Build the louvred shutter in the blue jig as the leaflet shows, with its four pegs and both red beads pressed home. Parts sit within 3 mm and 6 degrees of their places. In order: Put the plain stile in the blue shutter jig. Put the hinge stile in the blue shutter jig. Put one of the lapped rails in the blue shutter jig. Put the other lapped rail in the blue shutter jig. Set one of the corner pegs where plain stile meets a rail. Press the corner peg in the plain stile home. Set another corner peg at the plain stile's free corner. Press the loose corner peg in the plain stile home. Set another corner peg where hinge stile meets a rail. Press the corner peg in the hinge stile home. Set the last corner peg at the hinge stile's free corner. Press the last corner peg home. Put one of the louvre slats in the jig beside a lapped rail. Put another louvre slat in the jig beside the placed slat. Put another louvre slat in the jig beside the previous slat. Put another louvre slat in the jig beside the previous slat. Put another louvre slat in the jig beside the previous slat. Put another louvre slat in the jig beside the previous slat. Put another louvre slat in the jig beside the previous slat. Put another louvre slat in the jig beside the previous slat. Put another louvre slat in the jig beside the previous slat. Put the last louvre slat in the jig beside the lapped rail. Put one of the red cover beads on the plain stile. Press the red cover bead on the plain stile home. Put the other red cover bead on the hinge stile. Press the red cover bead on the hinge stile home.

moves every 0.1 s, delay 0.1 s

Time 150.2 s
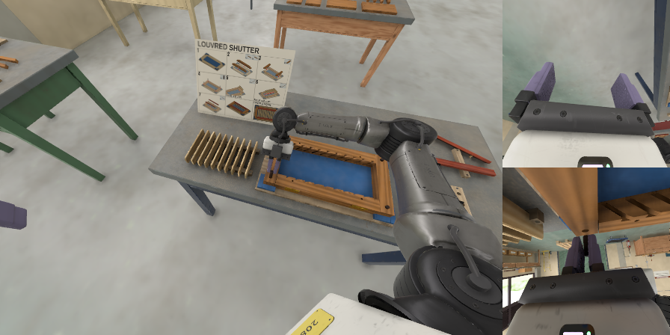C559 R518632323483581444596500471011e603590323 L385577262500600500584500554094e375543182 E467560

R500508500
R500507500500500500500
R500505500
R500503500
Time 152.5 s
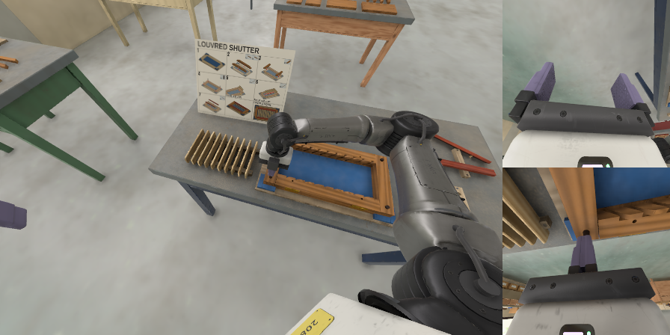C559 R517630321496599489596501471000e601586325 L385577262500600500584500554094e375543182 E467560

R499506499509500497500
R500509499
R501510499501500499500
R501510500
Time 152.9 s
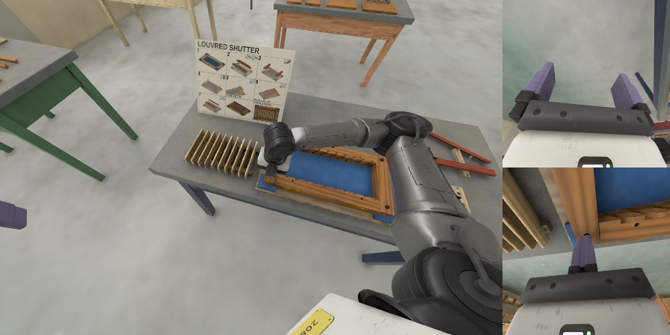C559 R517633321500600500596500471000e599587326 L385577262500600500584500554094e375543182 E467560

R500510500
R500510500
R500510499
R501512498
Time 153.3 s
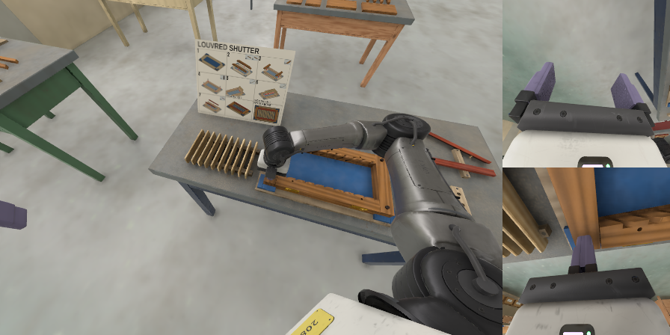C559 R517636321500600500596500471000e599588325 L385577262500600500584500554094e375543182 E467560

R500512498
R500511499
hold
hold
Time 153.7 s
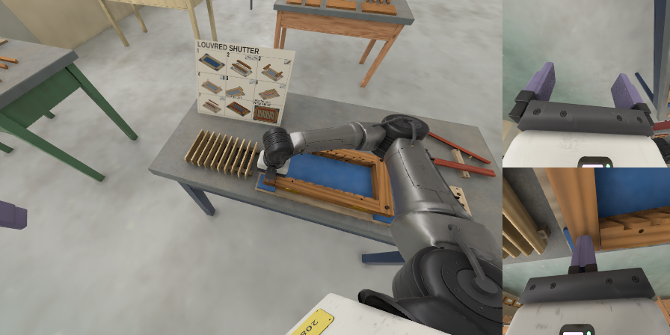C559 R517637321500600500596500471000e598589325 L385578262500600500584500554094e375543182 E467560

R501508498
R500505499
R500501499e500497501
R500498499500500500520
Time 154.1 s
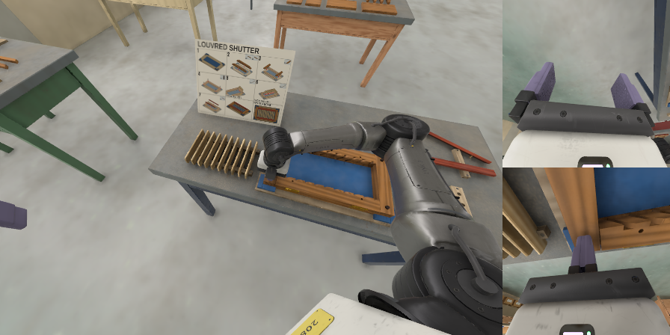C559 R517637321500600500596500471000e598589325 L385577262500600500584500554094e375543182 E467560

hold
hold
hold
hold
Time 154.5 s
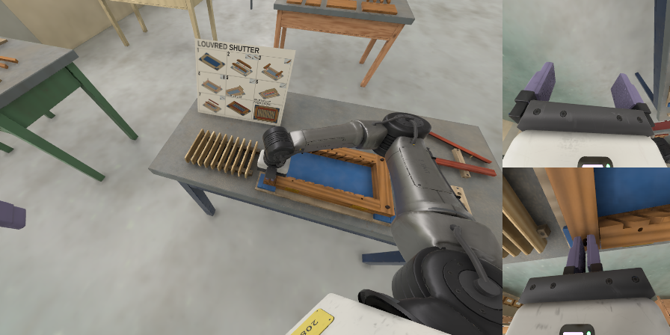C559 R517636321500600500596500471012e598588326 L385577262500600500584500554094e375543182 E467560

hold
hold
R500504500
R500507500500500500488
hold
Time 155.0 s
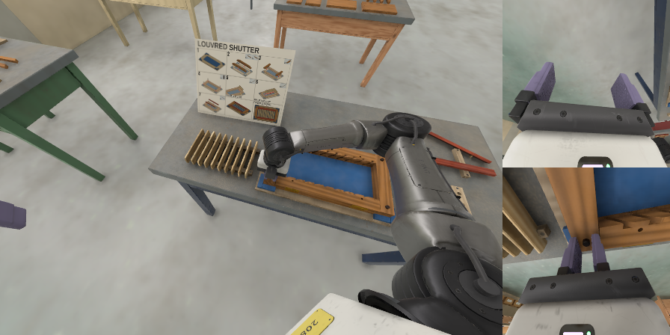C559 R517637321500600500596500471020e598588326 L385577262500600500584500554094e375543182 E467560

hold
hold
hold
hold
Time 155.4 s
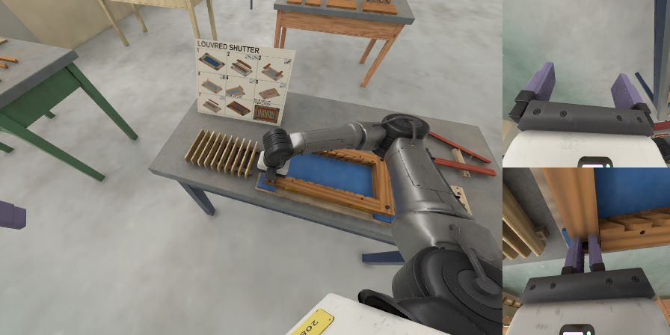C559 R517638321500600500596500471011e598589326 L385577262500600500584500554094e375543182 E467560

hold
R500499500500500500497
R500498500500500500497
R500497500500500500497
R500496500500500500497
R500497501500500500497
R500498501500500500497
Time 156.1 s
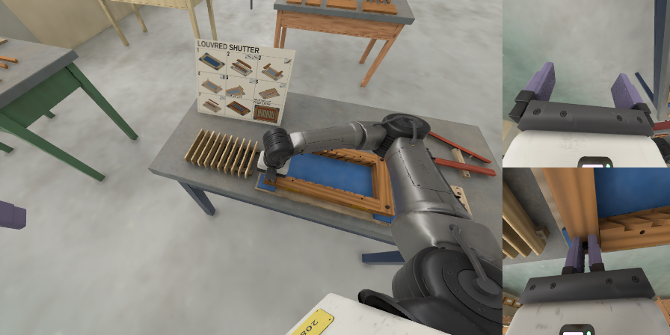C559 R517637321500600500596500471011e598588326 L385577262500600500584500554094e375543182 E467560

R499499500500500500497
R499499500500500500497
hold
R500499500500500500497
R500500500500500500510
R500501500
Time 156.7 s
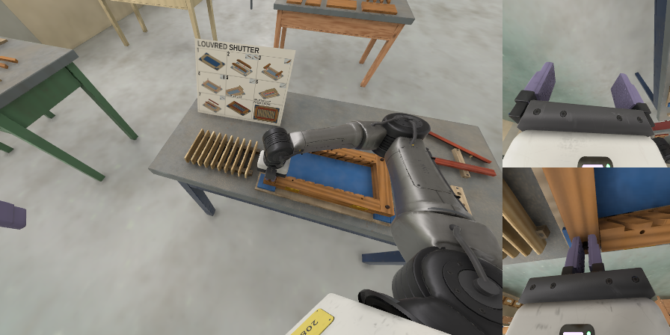C559 R517637321500600500596500471011e598588326 L385577262500600500584500554094e375543182 E467560

R500503500
hold
hold
R500495501
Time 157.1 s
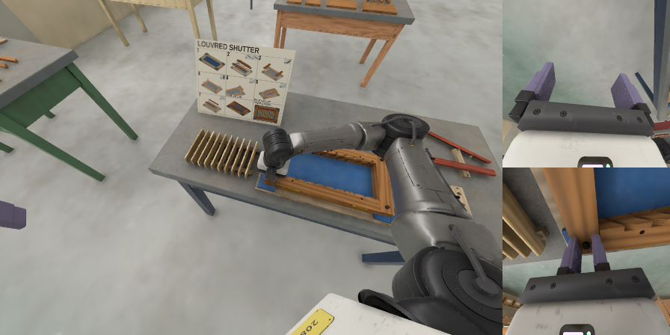C559 R517638321500600500596500471021e598589326 L385577262500600500584500554094e375543182 E467560

R499489502
R496484508
R492484515499500500497
R487489526
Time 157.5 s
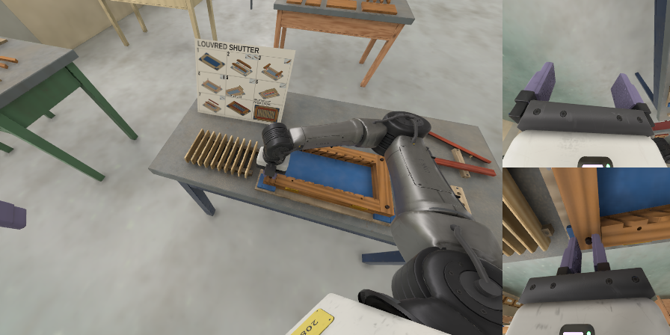C559 R516633323500600500596500471021e598587326 L385577262500600500584500554094e375543182 E467560

R483494536500500500500
R480498542
R478500544
R479502541e475497507
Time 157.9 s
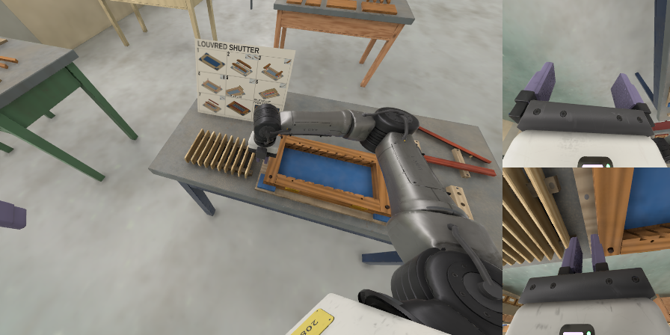C559 R509631338500600499596499471018e591586329 L385577262500600500584500554094e375543182 E467560

R482505535
R488507525
R494509514
R498506506
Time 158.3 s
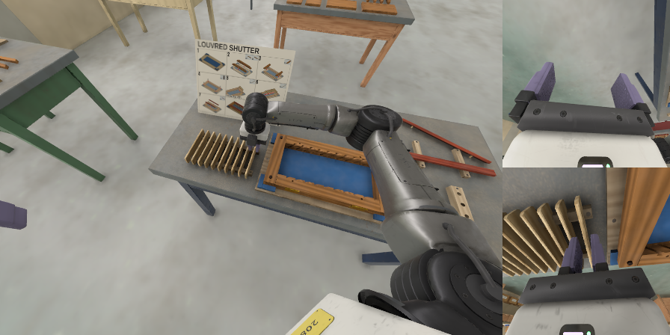C559 R502633351500600499596500471018e582586331 L385577262500600500584500554094e375543182 E467560

hold
hold
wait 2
R500504500
R499509500
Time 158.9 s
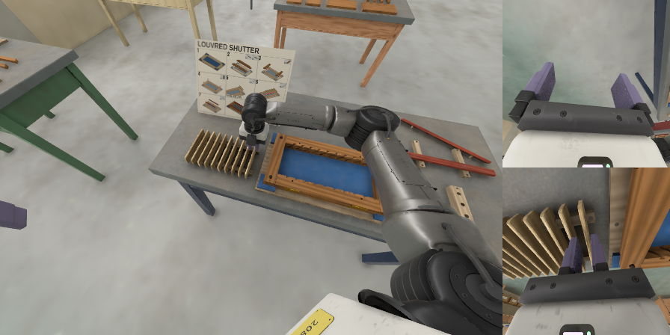C559 R502634352500600500596500471018e581587331 L385577262500600500584500554094e375543182 E467560

R499513500
R500514501500500499500
R500514501
R500511500
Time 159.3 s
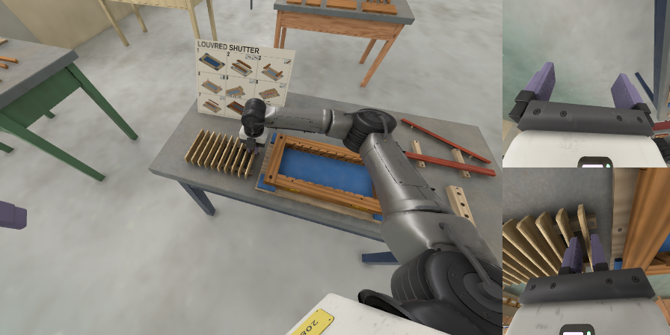C559 R502639352501600500596499471018e580589331 L385577262500600500584500554094e375543182 E467560

R500506500
hold
hold
R500500500500500500482
hold
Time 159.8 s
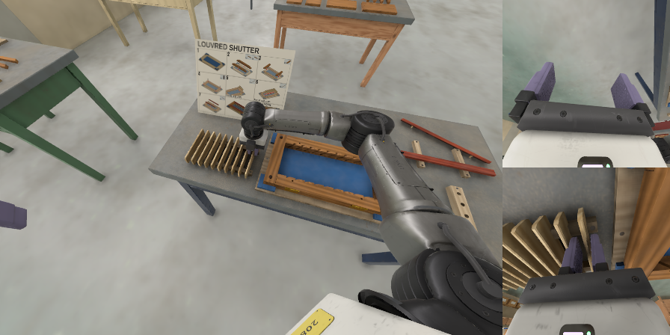C559 R502642352501600500596499471018e580590331 L385577262500600500584500554094e375543182 E467560

hold
hold
hold
hold
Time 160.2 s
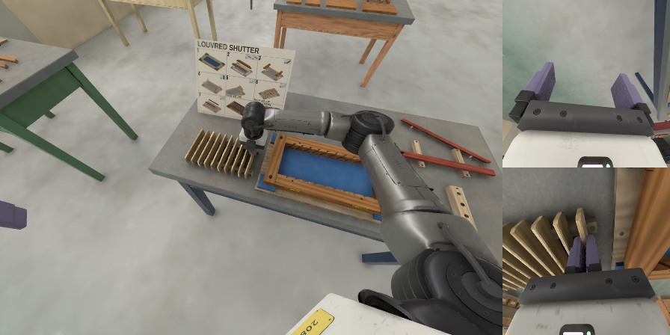C559 R502642352501600500596499471005e580590331 L385577262500600500584500554094e375543182 E467560

hold
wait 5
R499492501
R500484500
R503476499
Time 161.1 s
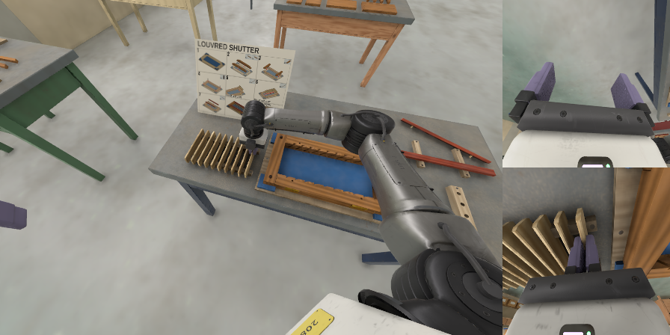C559 R502640352501600500596499471005e580590331 L385577262500600500584500554094e375543182 E467560

R510472498500500501500
R523474495501500502500
R536480492501500503500
R546488489501500506500
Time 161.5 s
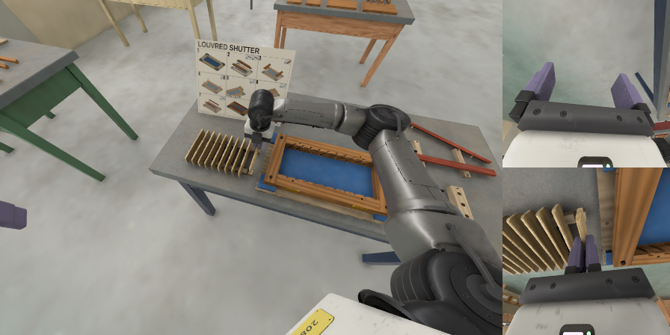C559 R508629351499600501596501471005e586585330 L384577262500600500584500554094e375543182 E467560

R550494488502500508500
R552498488502500510500
R552499488502500511500
R553500488503500511500
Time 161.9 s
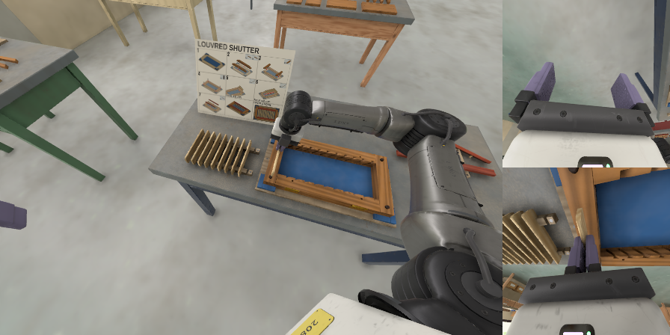C559 R529627346486599504595514471005e610582321 L385577262500600500584500554094e375543182 E467560

R552500488503500511500
R552500488503500511500
R552499488503500511500
R552499488503500511500
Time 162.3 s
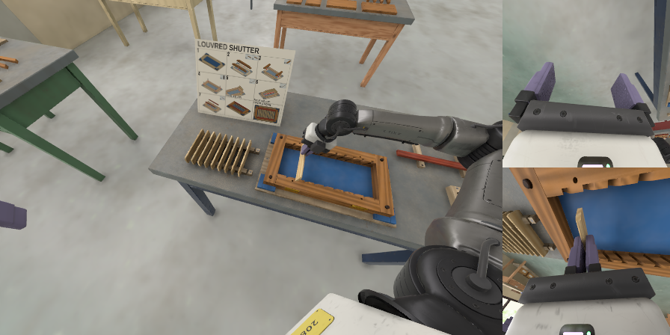C559 R551626340471595509591531472005e634573303 L385577262500600500584500554094e375543182 E467560

R552500488503500511500e535470444
R552500488503500511500
R552499488503500512500
R553499488503500511500
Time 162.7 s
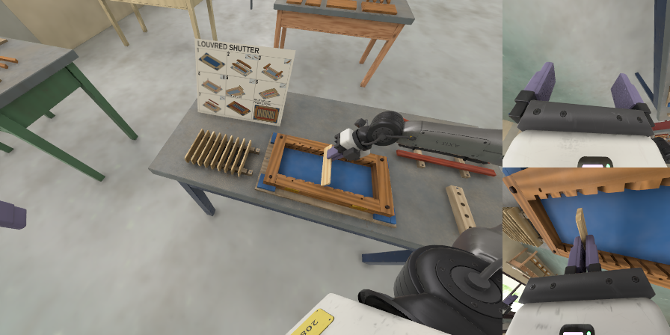C559 R573626335456589513585546474005e649560279 L385577262500600500584500554094e375543182 E467560

R553500488503500511500e514492450
R552500488503500511500e513504450
R552499488504500511500e510512453
R552500488503499510500e508516456
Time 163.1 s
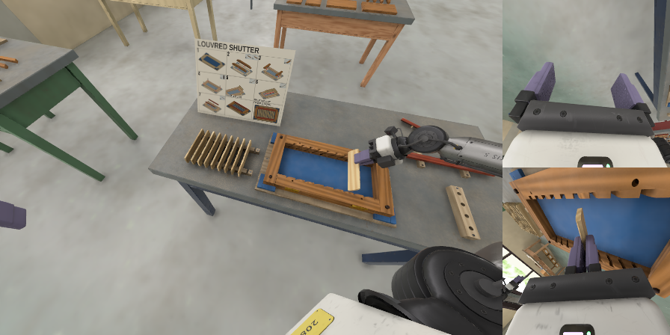C559 R595626330442580517576561476005e655556258 L385577262500600500584500554094e375543182 E467560

R551502488503499509500e505518463
R546505489502500506500e503517471
R539509491501500504500e501513482
R526513495e500510493
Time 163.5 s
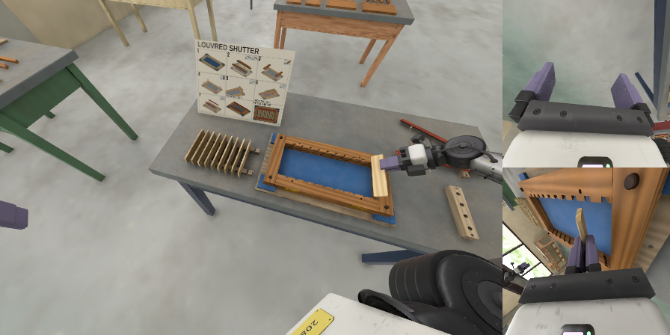C559 R615628325433572520568570479005e658564241 L385578262500600500584500554094e375544182 E467560

R514514497
R505508499
hold
hold
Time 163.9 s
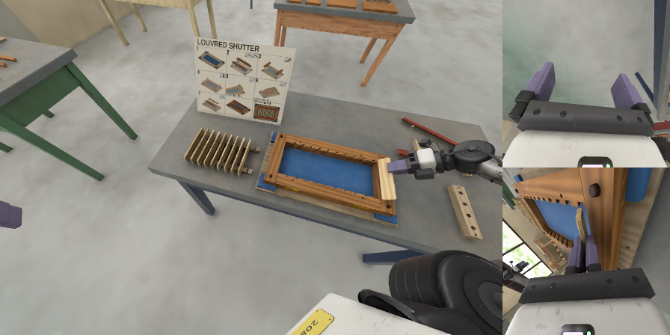C559 R621630324432571520568571479005e658564239 L385575262500600500584500554094e375542182 E467560

hold
hold
R497503502
R493507503501500501500
R491509504
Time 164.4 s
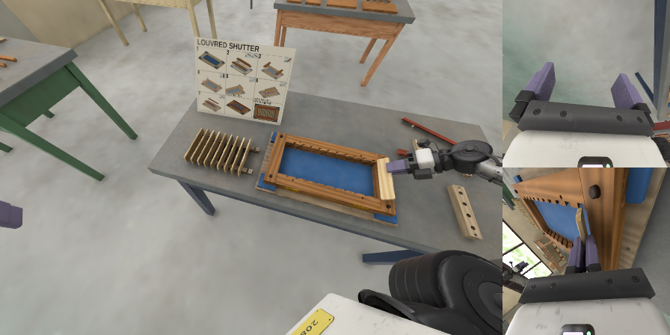C559 R620631324432571520568571479005e658565240 L385576262500600500584500554094e375542182 E467560

R491509503
R495506502
R498502500
hold
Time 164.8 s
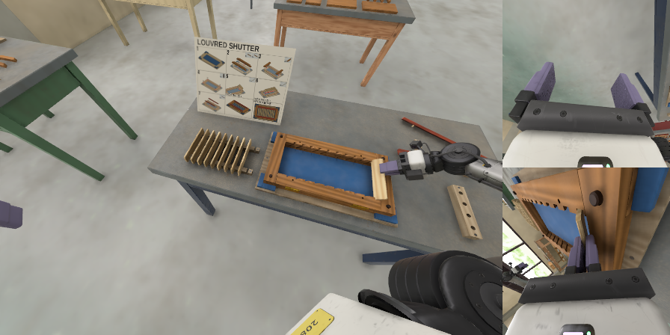C559 R617634325432570521567571480005e658566242 L385576262500600500584500554094e375542182 E467560

hold
R500500500500500500510
R500500500500500500508
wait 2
R500499500
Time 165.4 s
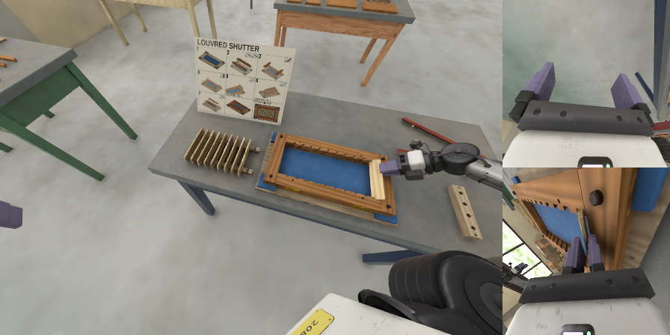C559 R617634325432570521567571480013e658566242 L385576262500600500584500554094e375542182 E467560

R500495500
R497490500
R485489503500500499500
R470491506499500498505
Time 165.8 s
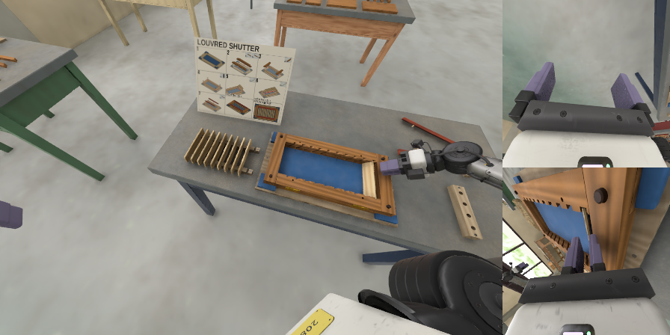C559 R617632325432570521567571480013e658565242 L385576262500600500584500554094e375542182 E467560

R456495510498500495500
R448498512498500493500e495484536
R445499513498500491500e492485543
R445498513497500490500e489487548
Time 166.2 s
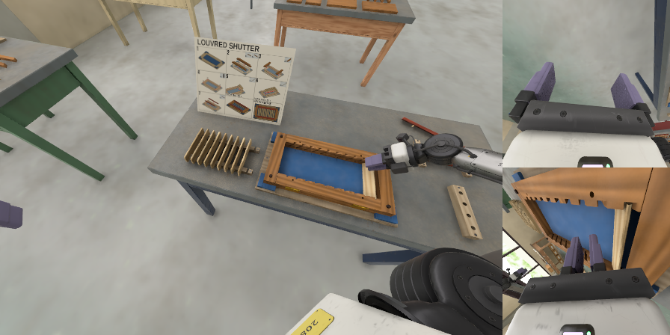C559 R601629329437575519572566478018e657559252 L385576262500600500584500554094e375542182 E467560

R446498512496500489500e486492551
R446498513497500489500e484503551
R446499513497500489500
R446499512497500489500
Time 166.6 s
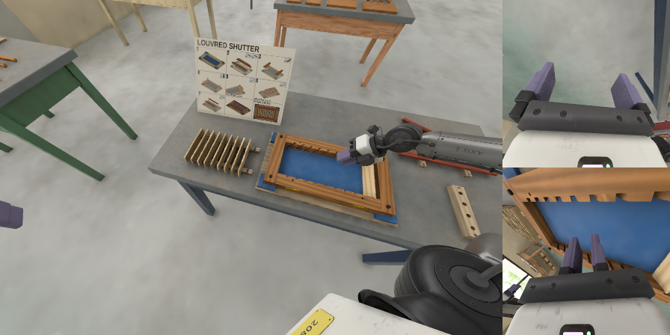C559 R578629334450585515582553476018e651556272 L385576262500600500584500554094e375542182 E467560

R446499512497501489500
R446499513497501489500
R446498513496500488500
R446498513496500488500
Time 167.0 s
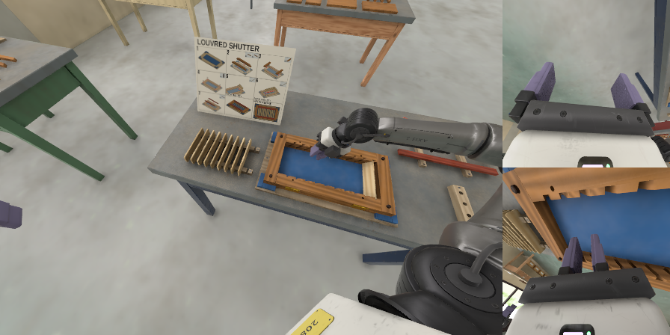C559 R555628340464593511589538473018e641568295 L385575262500600500584500554094e375542182 E467560

R446498513497500489500e445528550
R446499512497500489500
R446498512497500489500
R446498512497500489500
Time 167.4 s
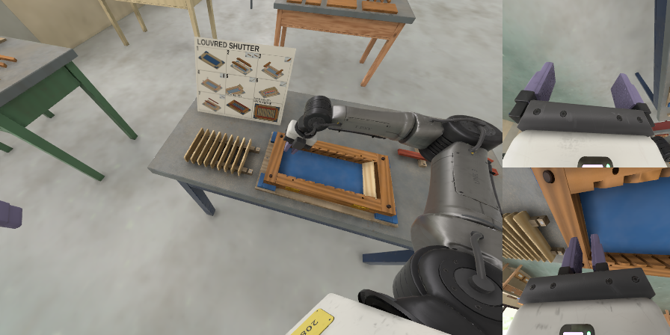C559 R532627345480598506594521472018e619581316 L385576262500600500584500554094e375542182 E467560

R445498512497500489500
R446500512498500490500
R450505511498500493500
R456509510499500496500
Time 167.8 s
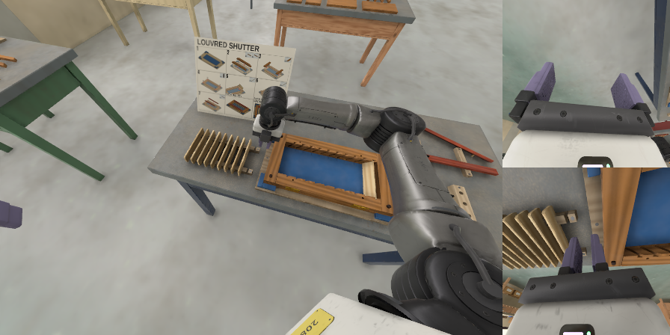C559 R509627351496600501596505471018e590586329 L385575262500600500584500554094e375542182 E467560

R470513507500500498500
R483513504500500499500
R494509502
hold
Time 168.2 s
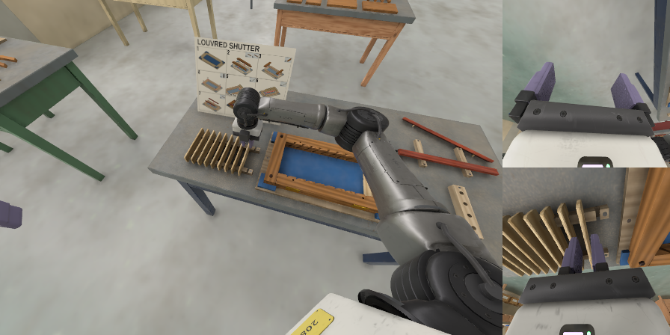C559 R496631354500600500596500471018e574588332 L384575262500600500584500554094e375542182 E467560

hold
hold
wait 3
R501501500
hold
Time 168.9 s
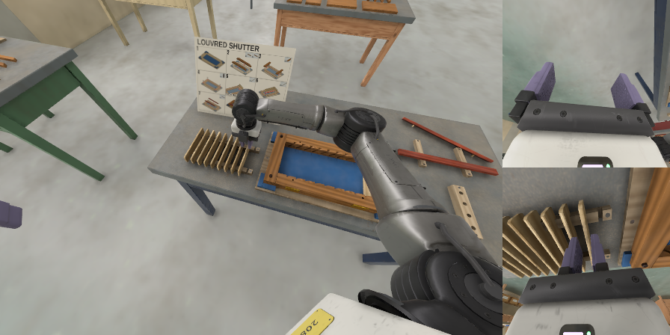C559 R495632354500600500596500471018e574589332 L385576262500600500584500554094e375542182 E467560

hold
hold
R500504500e500497499 Le499496499
R500508500
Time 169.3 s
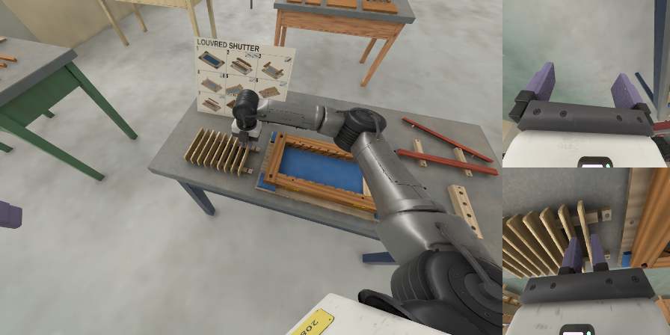C559 R495633354500600500596500471018e574589332 L385576262500600500584500554094e375542182 E467560

R500512500
R501515500500501499500
R501513501
R500511500
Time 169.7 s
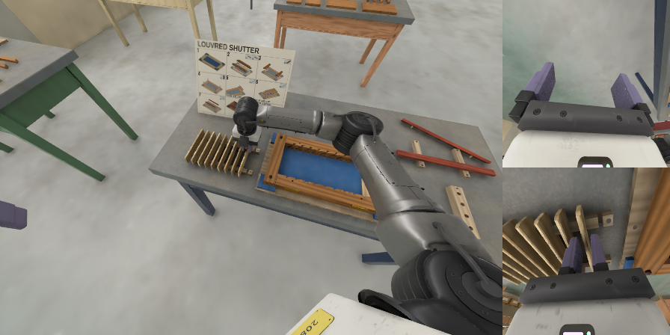C559 R496639354501600500596499470018e574591331 L385577262500600500584500554094e375543182 E467560

R500506500
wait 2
R500500500500500500482
hold
R500500500
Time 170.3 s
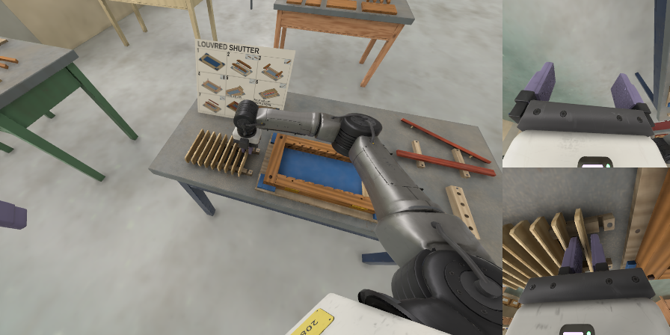C559 R496642354501600500595499470018e574593331 L385577262500600500584500554094e375543182 E467560

hold
hold
hold
hold
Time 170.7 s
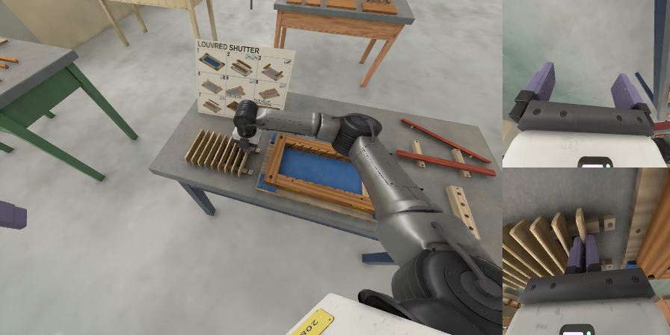C559 R496642354501600500596499470005e574593331 L385577262500600500584500554094e375543182 E467560

hold
R500493500
R501485500
R504476499
R510472498500500501500
R522474495501500502500
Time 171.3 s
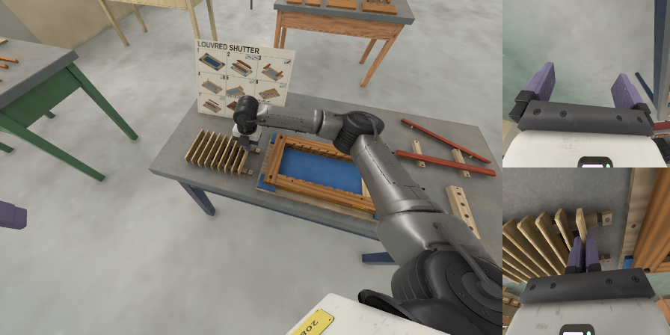C559 R496636354501600500596499470005e574590331 L385577262500600500584500554094e375543182 E467560

R534480492501499503500
R544488489501499506500
R549494488502500508500
R552498488502500510500
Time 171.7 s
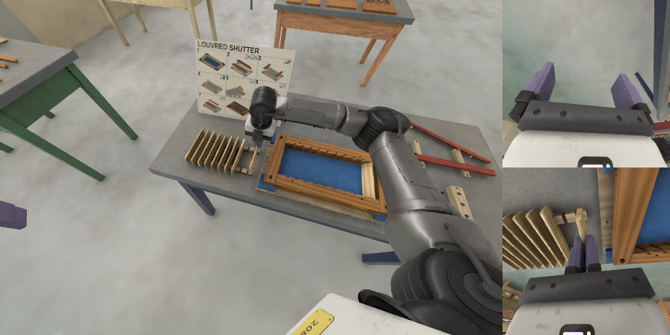C559 R509627351495600502596505471005e590586329 L385577262500600500584500554094e375543182 E467560

R552499488502500511500
R552500488503500511500
R551500489503500511500
R551500488503500511500
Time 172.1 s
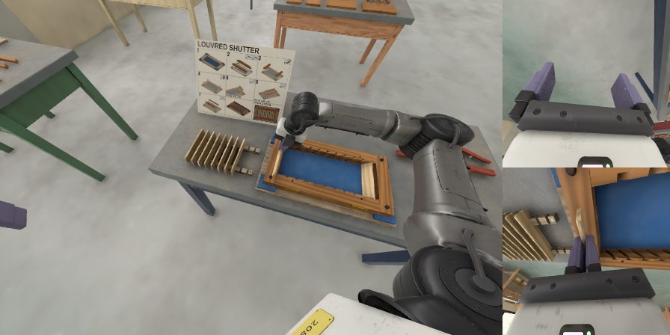C559 R531627346480598506594521471005e617582317 L385577262500600500584500554094e375543182 E467560

R552500488503500511500
R552500488503500511500
R552500488503500511500
R551499489503500511500e533464447
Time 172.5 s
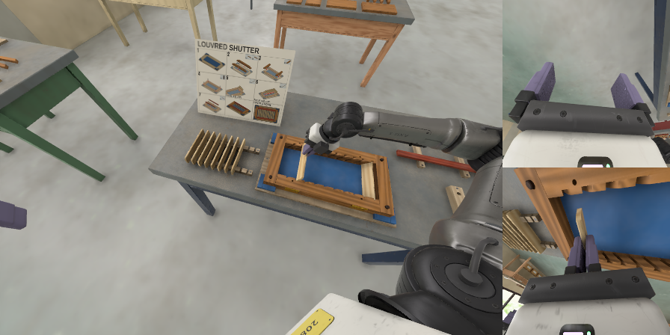C559 R552627341465593511589537473005e639569297 L385577262500600500584500554094e375543182 E467560

R552499489503500511500e526468448
R552499489503500511500e521474449
R552500488503500511500e517481450
R551500488503500511500e515492451
